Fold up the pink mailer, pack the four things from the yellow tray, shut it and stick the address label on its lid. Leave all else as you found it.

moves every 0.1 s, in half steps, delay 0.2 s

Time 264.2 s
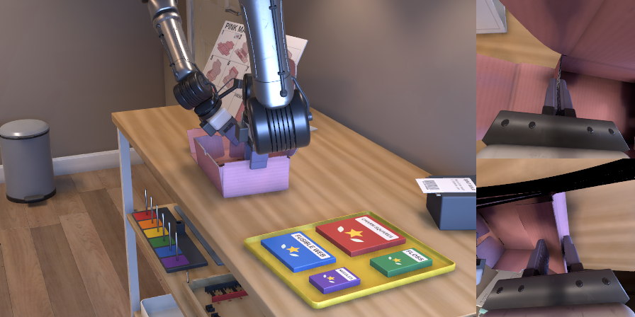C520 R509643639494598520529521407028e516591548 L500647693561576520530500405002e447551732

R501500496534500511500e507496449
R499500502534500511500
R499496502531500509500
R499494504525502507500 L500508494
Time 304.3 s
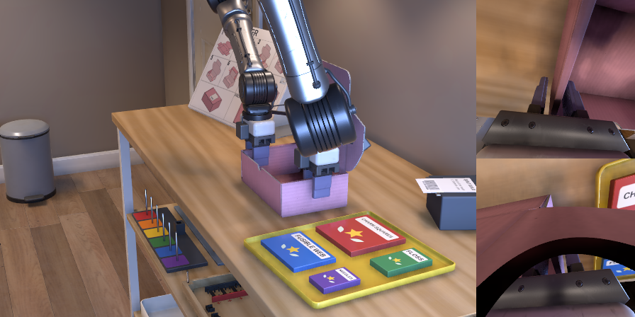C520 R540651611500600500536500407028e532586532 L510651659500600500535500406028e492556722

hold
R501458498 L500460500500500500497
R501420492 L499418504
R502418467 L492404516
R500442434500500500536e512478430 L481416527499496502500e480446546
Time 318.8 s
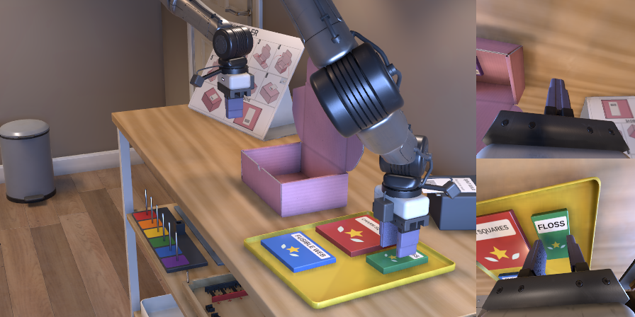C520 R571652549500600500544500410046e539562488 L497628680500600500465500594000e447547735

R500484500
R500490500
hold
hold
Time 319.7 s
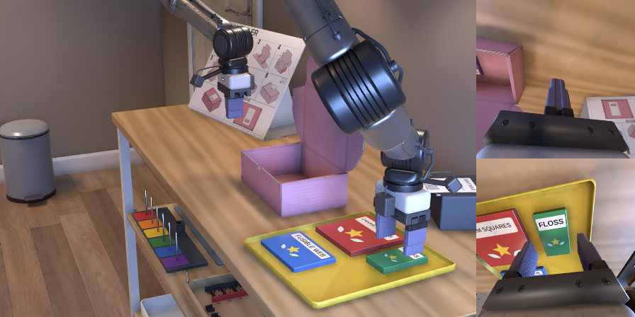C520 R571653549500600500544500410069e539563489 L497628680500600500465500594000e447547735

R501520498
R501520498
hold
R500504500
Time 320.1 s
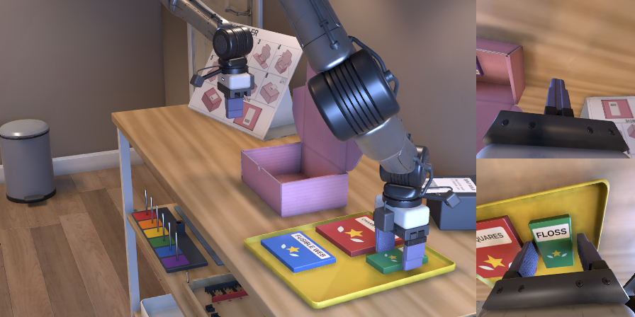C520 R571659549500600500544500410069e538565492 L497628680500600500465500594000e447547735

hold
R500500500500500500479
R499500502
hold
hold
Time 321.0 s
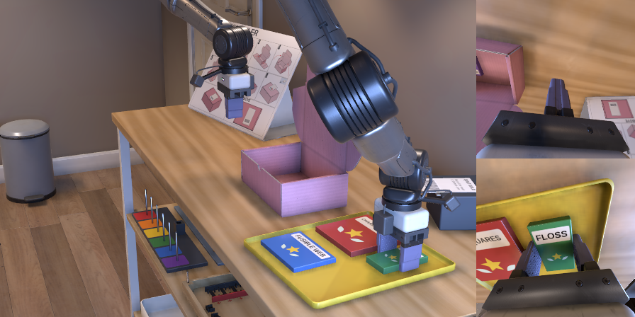C520 R571659549500600500544500410053e538565492 L497628680500600500465500594000e447547735

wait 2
R500454500
R499410502e516456459
R496394509e519452460
R487404529
R471432560499502502500
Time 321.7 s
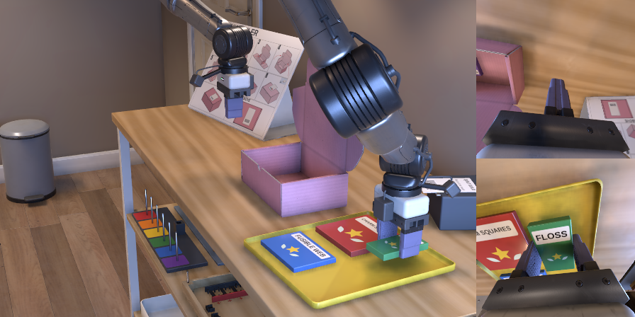C520 R571644550501600500544500410053e540559486 L497628680500600500465500594000e447547735

R460464583499504502500
R454486598
R454496600500502500500
R454498598500502500500
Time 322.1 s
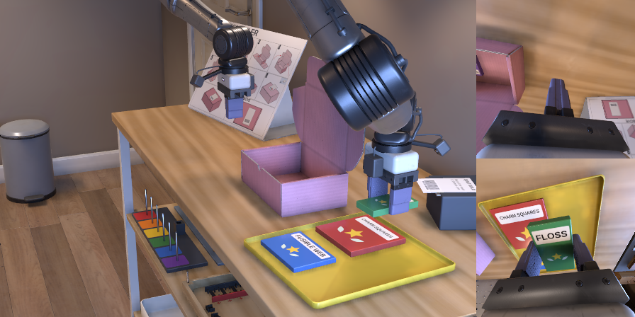C520 R565635563500600500542500409053e541564492 L497628680500600500465500594000e447547735

R452500597500504500500
R454500598
R454500598500502500500
R454500598500502500500e491540586
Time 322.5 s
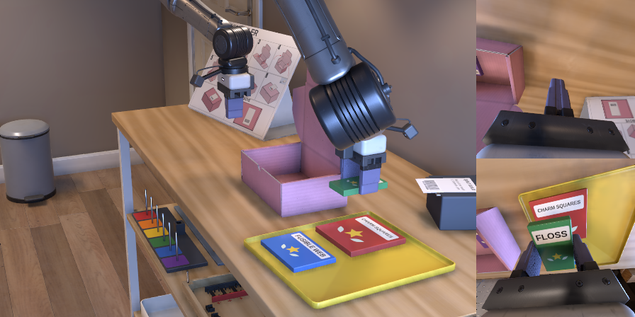C520 R555635584500600499540500408053e539576508 L497628680500600500465500594000e447547735

R454500598e490534588
R454498598503504499500e485530591
R454498600
R452500597500502500500
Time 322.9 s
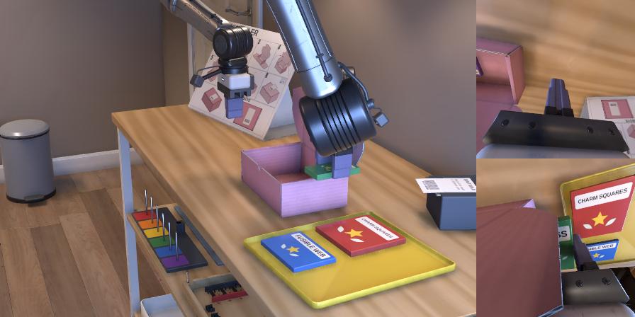C520 R545635606500600500539500408053e536583527 L497628680500600500465500594000e447547735

R454500598500502500500
R454500598500504500500
R455502596
R456510593e479500590
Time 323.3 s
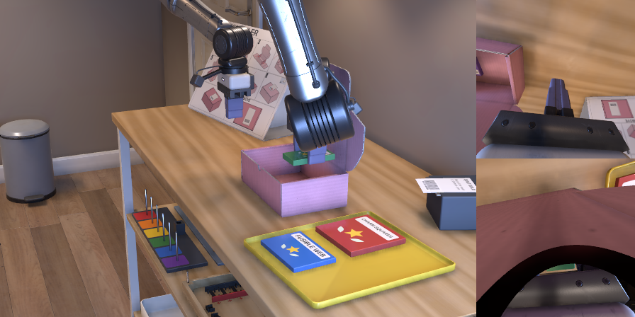C520 R534635630500600500536500407053e530587548 L497628680500600500465500594000e447547735

R461518579e480494580
R477514549
hold
hold
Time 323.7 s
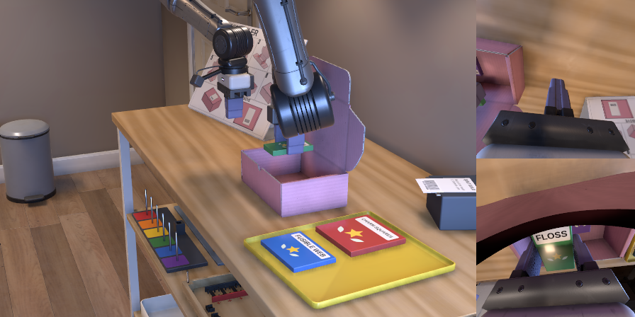C520 R526637646500600500536500407053e526587565 L497628681500600500465500594000e447547735

hold
R500534500
R500568500
R498582499
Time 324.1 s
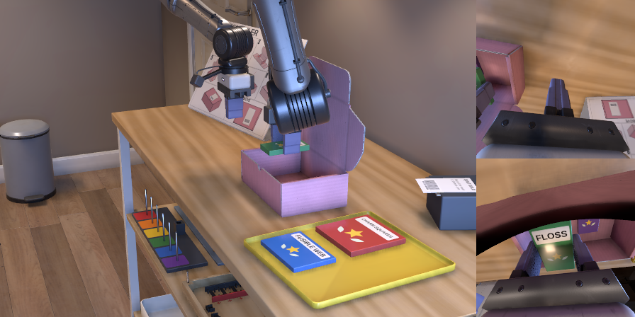C520 R526640646500600500536500407053e525587565 L497628681500600500465500594000e447547735

R500576500
R500554500
R501532498
R500520500
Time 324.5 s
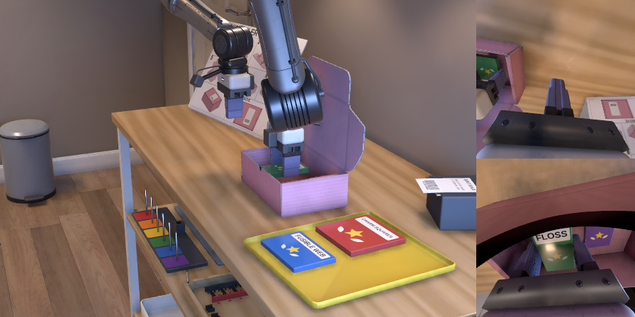C520 R526655646500600500536500407053e522587568 L497628681500600500465500594000e447547735

R500518500500500500510
hold
R500504500
hold
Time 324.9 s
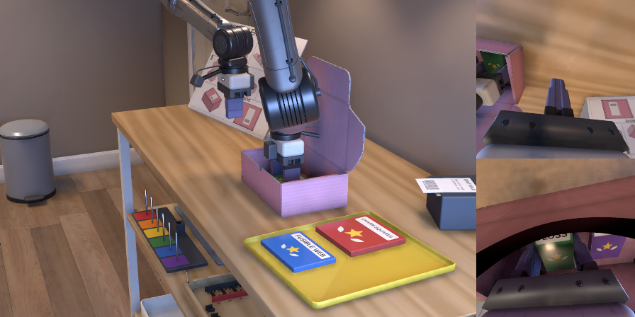C520 R526659646500600500536500407053e522587569 L497628681500600500465500594000e447547735

R500500500
hold
hold
R500456500e514502486
R501412498e521502474
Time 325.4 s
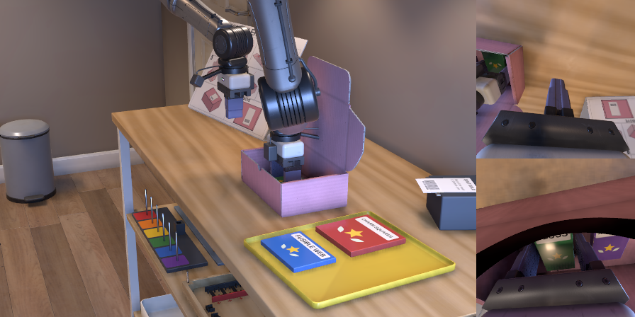C520 R526659646500600500536500407063e522587569 L497628680500600500465500594000e447547735

R502396490e519502467
R501404475500498500531e517502461
R500428444500486500500e523504440
R501456417500472500500e531502418
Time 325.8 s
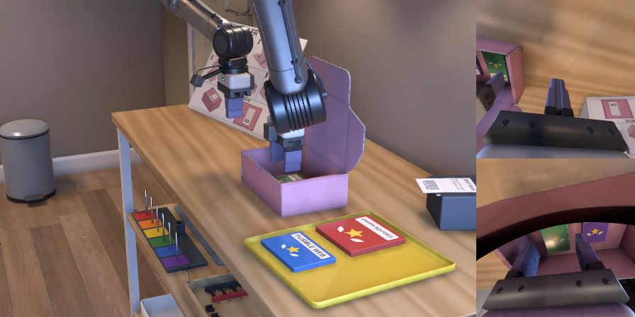C520 R526642644500600500536500407063e526587562 L497628681500600500465500594000e447547735

R502480398497454501500
R501494396497438501500
R502500394500432500500
R501500391500430500500
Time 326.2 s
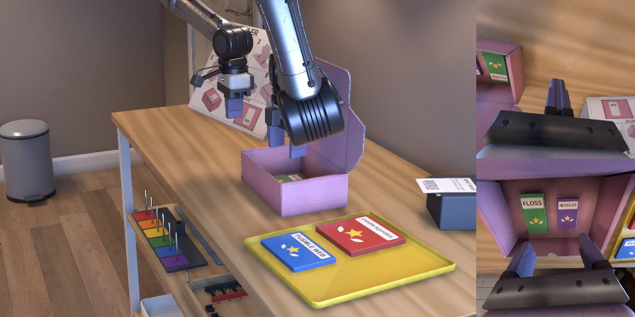C520 R526634624500600500564500423088e534586543 L497628680500600500465500594000e447547735

R501500391498432499500
R502500394498432499500e551454410
R501502396499432502500
R504502394499432502500
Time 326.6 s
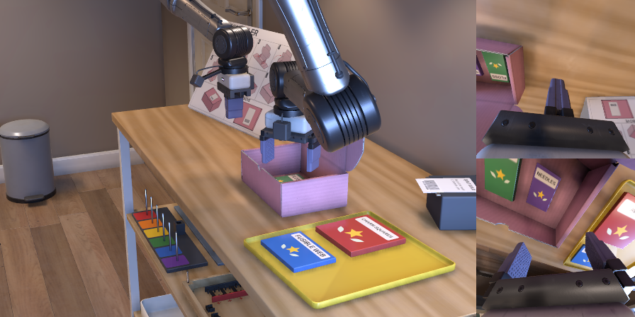C520 R526634604501600500591499458094e544578522 L497628680500600500465500594000e447547735

R501502396500432500500
R499504395500432500500
R500518399498434499500
R501538406497438501500
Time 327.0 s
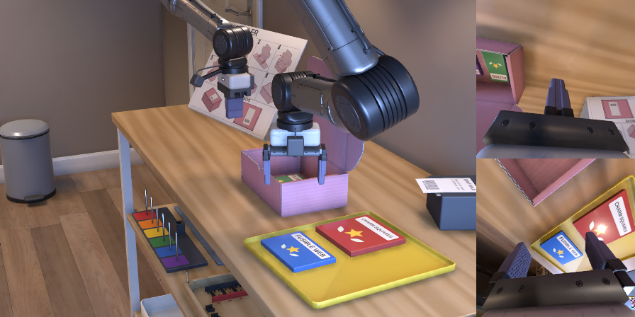C520 R526634581500600501600500509094e551566504 L497628680500600500465500594000e447547735

R501564425499460502500
R500576444e491492484
R499552470
hold
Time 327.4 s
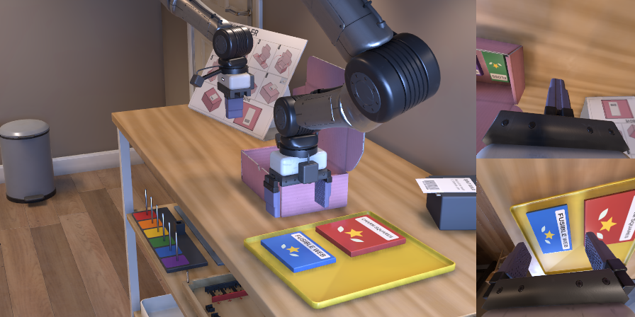C520 R527644563500600500590500544094e551560495 L497628680500600500465500594000e447547735

hold
R500500500
R501504498499500502500
R503520497494500511500
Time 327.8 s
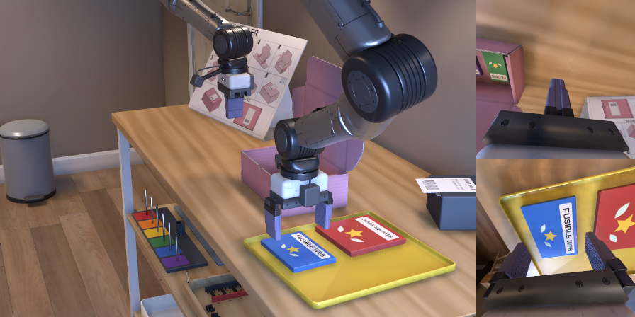C520 R526648561500600500590500543094e551560495 L497628681500600500465500594000e447547735

R508534497490500520500
R507538498492500516500
R503532499
R491520496499500502500
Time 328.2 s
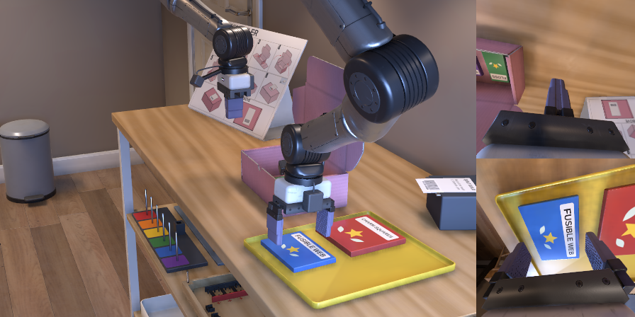C520 R528654560491599495590510543094e553561499 L497628681500600500465500594000e447547735

R486510492501500498500
R491510495507500488500
R496512499510500478500
R498510499508502484500
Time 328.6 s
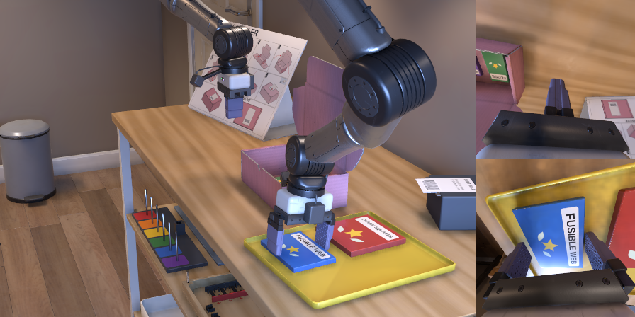C520 R526658559491599495590510543094e550563499 L497628680500600500465500594000e447547735

hold
hold
hold
R500500500500498500489
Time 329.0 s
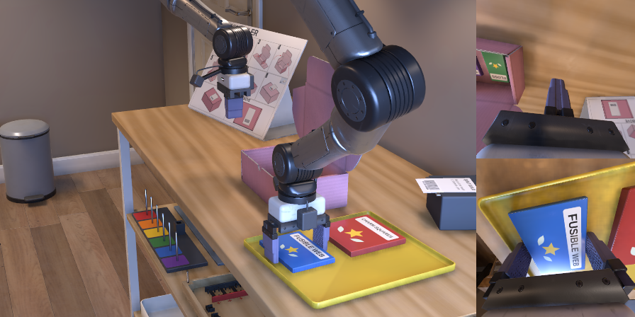C520 R526659559500600500590500543094e548564497 L497628680500600500465500594000e447547735

hold
R500500500500500500500
hold
hold
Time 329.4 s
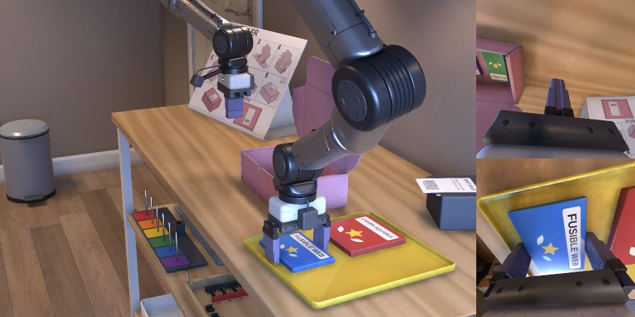C520 R526659559500600500590500544092e548564498 L497628680500600500465500594000e447547735

hold
hold
hold
R500458500
R499416502
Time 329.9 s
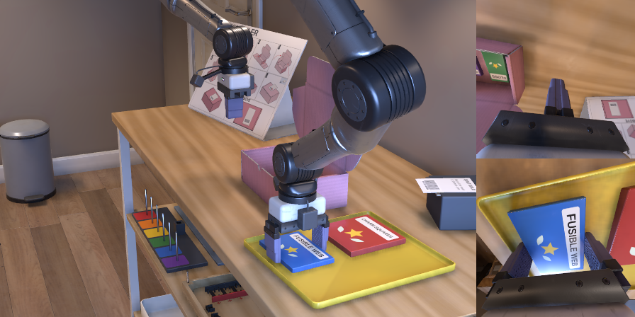C520 R526659559500600500590500543088e548564498 L497628680500600500465500594000e447547735

R503398510
R503406527500502500500e524478494
R502430556500504500500
R505458583
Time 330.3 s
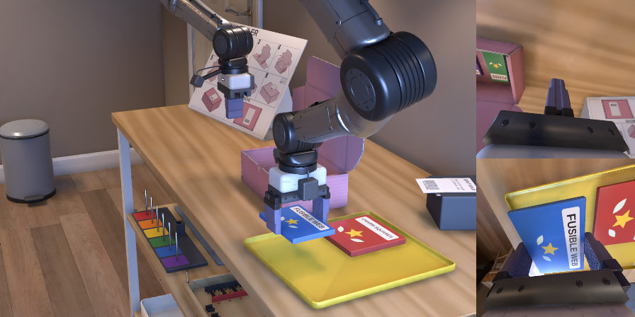C520 R526640561500600500590500543088e551558493 L497628680500600500465500594000e447547735

R504480602500502500500
R505494605500504500500
R506500603500504500500
R506500603500504500500
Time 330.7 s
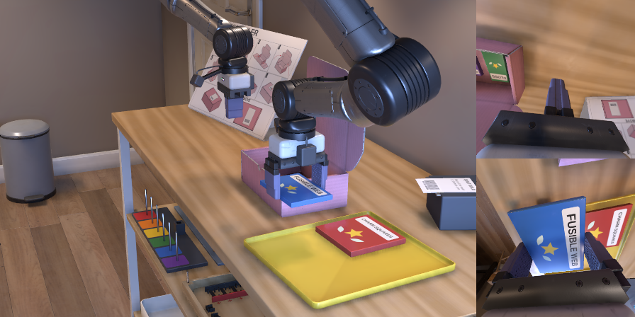C520 R527635581500600500591500540088e555566508 L497628681500600500465500594000e447547735

R504498602e508530597
R504498602500502500500
R506500603500504500500
R504500602
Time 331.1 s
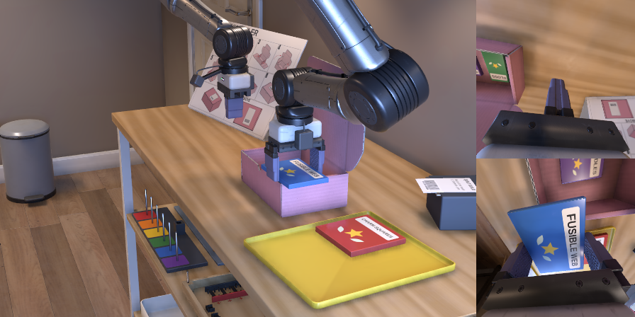C520 R528634603500600500592500538088e556573528 L497628681500600500465500594000e447547735

R504500602
R506500603501502498500
R506510596
R503518582502502501500
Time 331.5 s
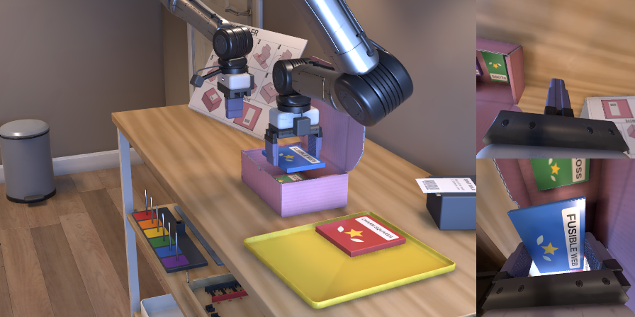C520 R529635625500600499593500537088e554576549 L497628680500600500465500594000e447547735

R501516548
R501506515
hold
R501500498
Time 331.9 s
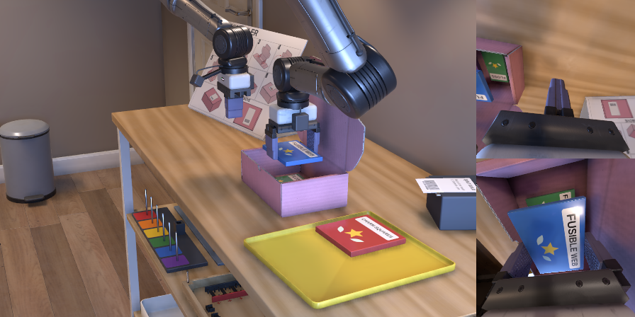C520 R529638637500600500593500536088e551577559 L497628681500600500465500594000e447547735

R500504500
R500528500
R500552500
R498564499
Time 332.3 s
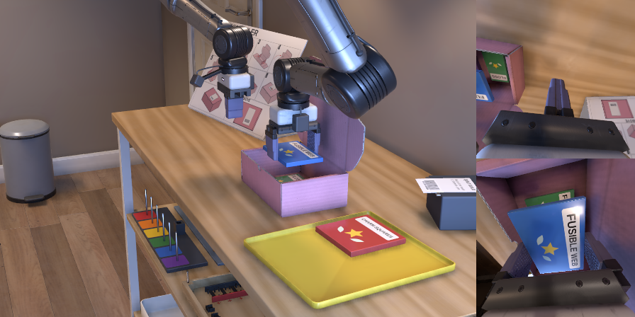C520 R530642637500600500593500536088e551577559 L497628680500600500465500594000e447547735

R500562500
R500546500
R500528500
R500520500e497500507
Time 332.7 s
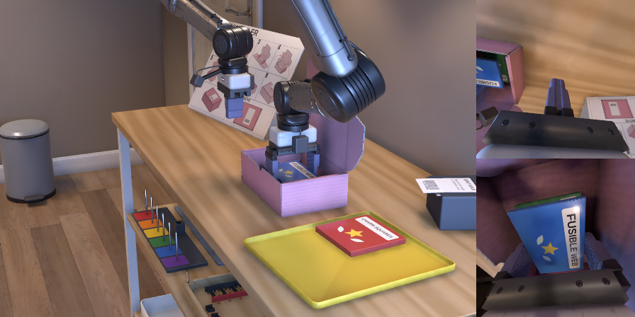C520 R529653637500600500593500536088e546579561 L497628680500600500465500594000e447547735

R500520500500500500510
hold
hold
hold
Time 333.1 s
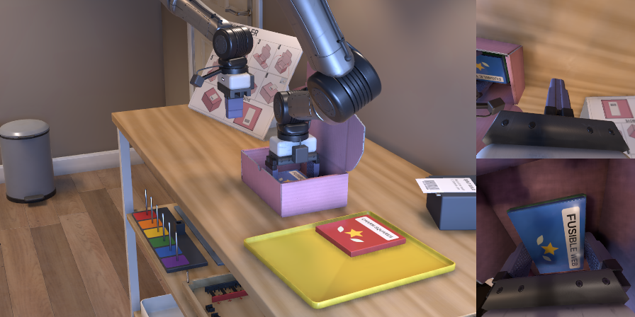C520 R529656637500600500593500536092e545580562 L497628681500600500465500594000e447547735

hold
hold
R500458500
R501414496
R511400483
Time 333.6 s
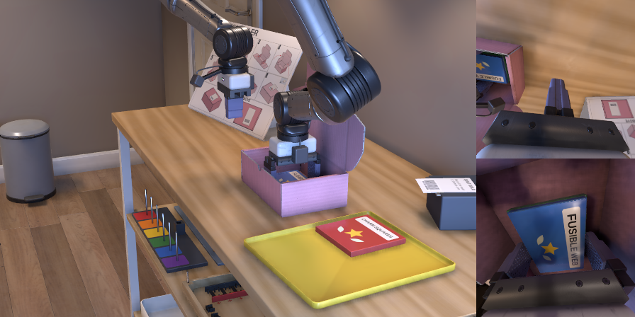C520 R529655636500600500593500536094e547579561 L497628681500600500465500594000e447547735

R518414464498504499460
R530442437498522499460
R540470417500542500460e520492409
R545492404499556502460
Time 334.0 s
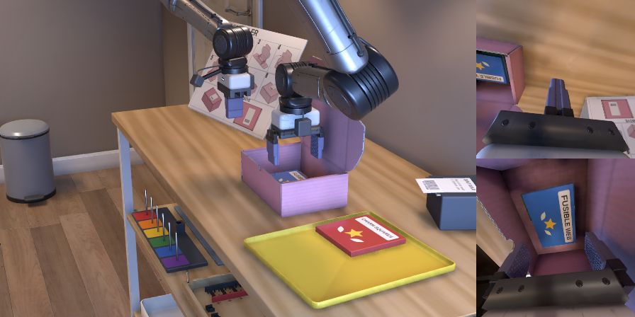C520 R532636631500600500594500533094e554576551 L497628681500600500465500594000e447547735

R546498402499564502460 L502500494
R545500404500568500460 L518500468
R547502404498568499460 L535502436
R548502403498568499460 L545504421
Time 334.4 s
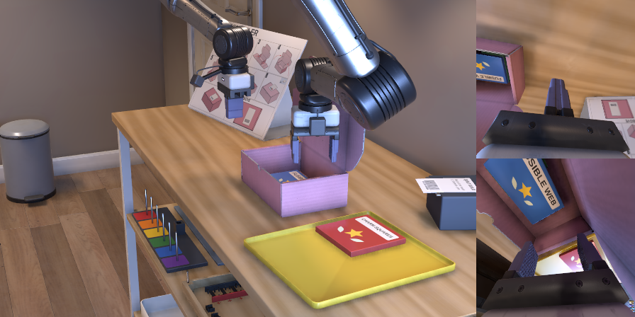C520 R541633612499600500600501491060e553575529 L497628680500600500465500594000e448549733

R547500404500568500460 L546502423
R544502406500566500462 L544502423e554558452
R544506406500566500500 L544502423500498500500
R542522411500568500500e477472431 L544502423
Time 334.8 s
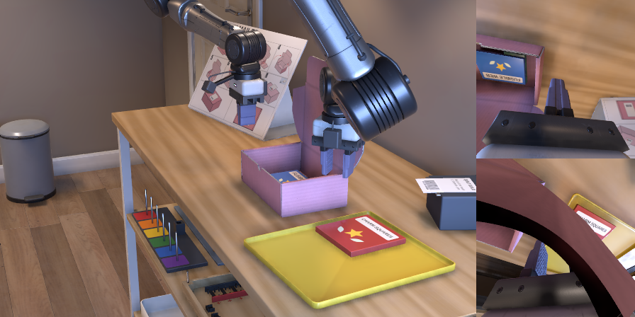C520 R551634591500600500582500443024e548571509 L506629663500600500465500594000e458563723

R539542419500564500500 L544502423
R533566436500542500500 L544502423
R523578451500518500500 L540502428
R512554475 L525500456
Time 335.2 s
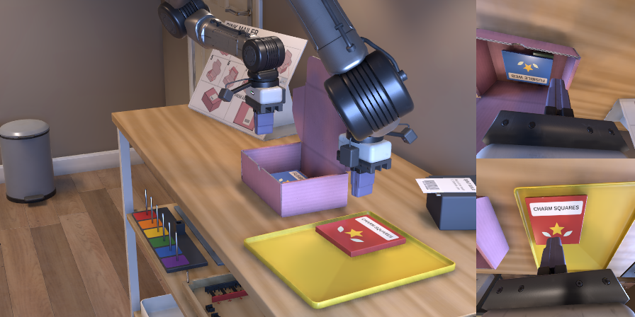C520 R560640573499600500548500412000e543567497 L516629647500600500464500593000e470574710

R503518493 L509500486
hold
hold
R494520498
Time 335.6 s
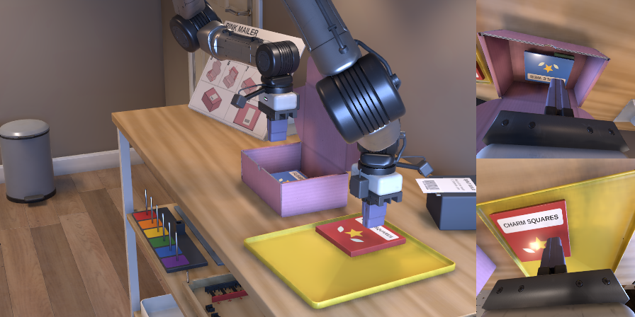C520 R562649568499600500544501410000e542567497 L521630639500600500464500593000e473576705

R488540498
R488536498
R498520499
R503512499
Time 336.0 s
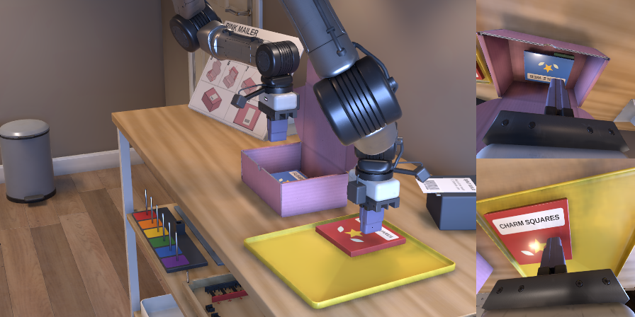C520 R560655567499600500544501410000e540570499 L520630639500600500464500593000e473576705

R500510500 L503500493
R497506492 L519502462496498499500e523512474
R496506483 L536504428493498497500e539524448
R495506474 L545504410491498496500e545528432
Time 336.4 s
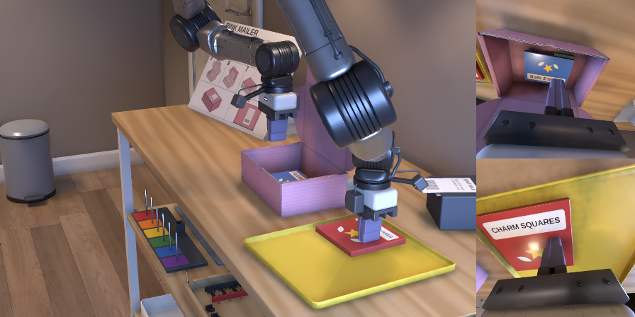C520 R561657567500600500544500410000e539570499 L521630637500600500464500593000e475577703

R494506472 L542504405491496496500e543526426
R495506474 L545502410491496496500
R495506474 L545502410491496496500
R496506481498500499500 L545504410491496496500
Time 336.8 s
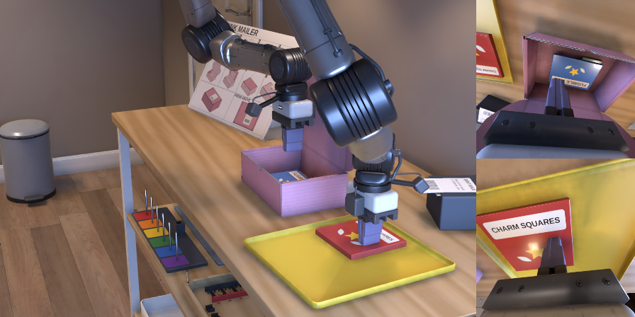C520 R560657563500600501544501410000e539568496 L531631619503600493462508592000e485583687

R495504490 L543504409489496494500
R497496497 L544510412489496494500e537502426
R500486489 L541520415491496496500
R519482460 L534546432491498496500
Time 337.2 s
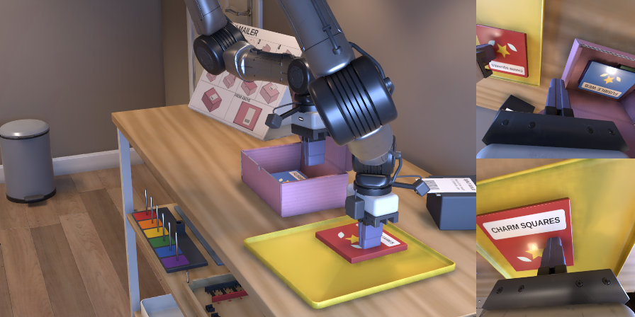C520 R560657560500600500544500410000e538567494 L541632599506599486460515590000e492585671

R534488432 L524572454489498494500
R524494447 L511590476489496494500
R509498482 L502590494491496496500
R499502502 L498558506
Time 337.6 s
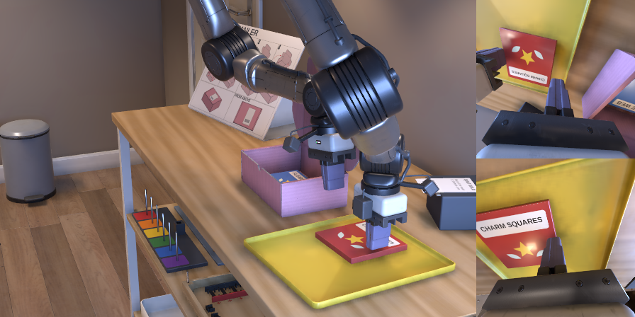C520 R564654551500600500544500410000e540561488 L547643586510597479458523588000e494585659

hold
L500502500
hold
R500498500
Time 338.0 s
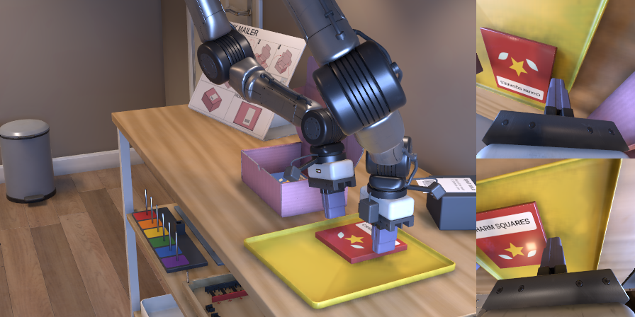C520 R565654550500600500544500410000e540561488 L547653586511597477457526587000e493586658

R500488500
R499480504
R492492521
R487510540e503522525
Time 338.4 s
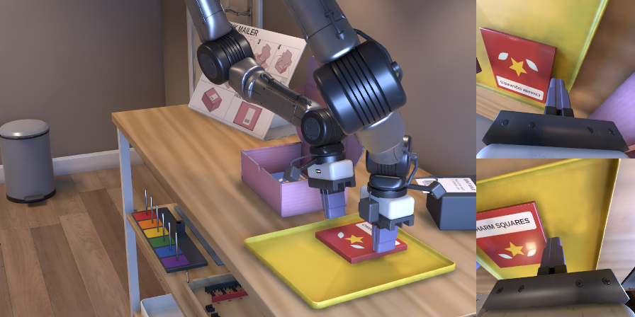C520 R565652550500600500544500410000e540560487 L547653586511597477457526587000e492586658

R482518553
R483516549
R491514531
R496514511
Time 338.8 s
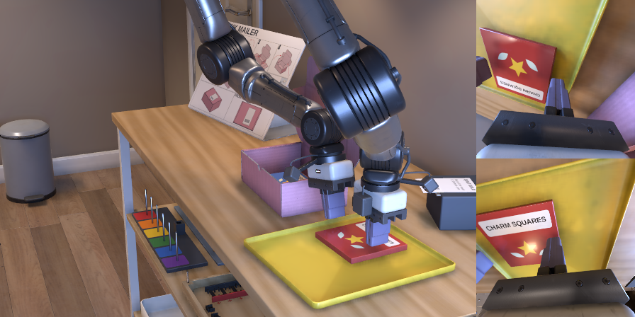C520 R562654559500600500544500410000e540566493 L547653586511597477457526587000e492586658

R501512498
R499512497
R498506499
R494506498
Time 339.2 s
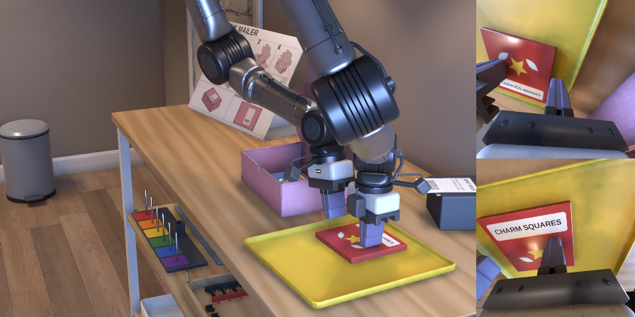C520 R561657561500600500544500410000e539568495 L547653586511597477457526587000e492586658

R493506495
R491506495
R491506495
R493504495 L498494499e506498507
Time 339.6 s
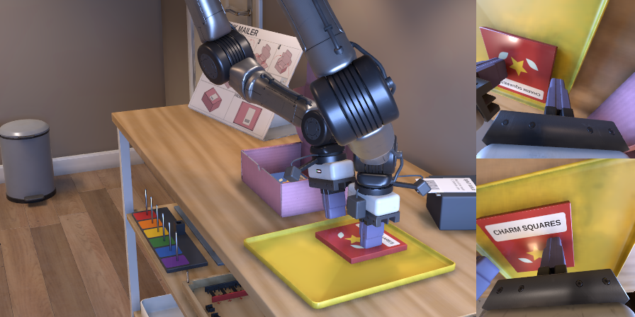C520 R561657561500600500544500410000e539567495 L547653586511597477457526587000e492586658

R495496496 L500458500e506496517
R499486491 L500428500e504496523
R519484460 L500444500
R534488432 L500486500
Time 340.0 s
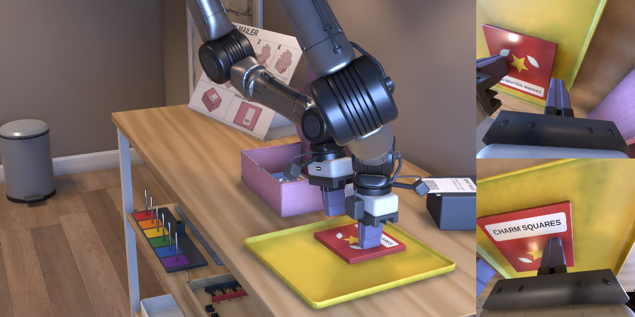C520 R560656560500600500544500410000e539566494 L547647586511597476457526587000e493586661

R526494443 L501540498
R508498479 L501574498
L497556503
L497520501
